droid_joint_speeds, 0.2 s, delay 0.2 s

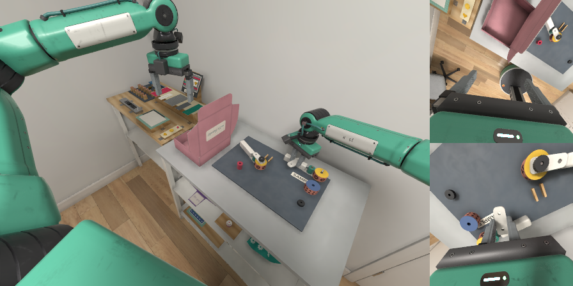R joints 88 15 -103 64 -86 77 89, 720 -80 91, 0 0 -100, 64 76 0, 24. L joints 126 58 -109 100 110 -99 40, 555 364 381, 0 0 -100, 0 -100 0, 110. Torso joints 640. Base. Camera 133 35 638, 68 30 -67, 40 -92 0

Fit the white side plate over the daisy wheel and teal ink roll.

[0.01, -0.02, -0.03, -0.01, 0.02, -0.01, 2.05, 0.82, 0.00, 0.00, 0.00, 0.00, 0.00, 0.00, 0.00, 0.00, 0.000, 0.000, 0.000, 0.00]
